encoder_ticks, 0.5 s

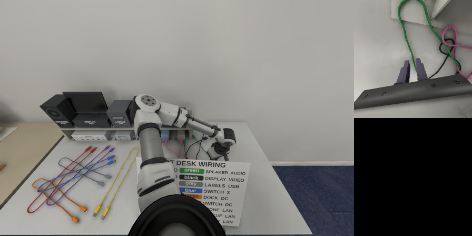R joints -23 100 112 122 -83 -68 -119, 586 -213 37, 7 2 -100, -34 94 0, 17. Torso joints 677. Base. Head 0 43. Camera 253 0 673, 73 0 -68, 0 -100 0
1782,3189,3322,3440,1101,1276,694,17,677,0,0,2048,2047,2537

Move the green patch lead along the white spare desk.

1796,3162,3362,3424,1142,1297,705,17,681,0,0,2048,2047,2537
